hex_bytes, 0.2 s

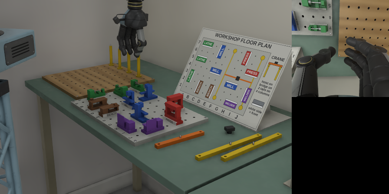R -53 391 1611, -4 100 3, -58 -5 81, 23, tips 0 -24 176, 30 22 178, 0 22 178, -30 22 178. Camera 539, 0 35 94, 100 0 0

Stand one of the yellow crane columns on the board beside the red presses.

6B2A8A822800800800D93800800800800800800800800800800800800
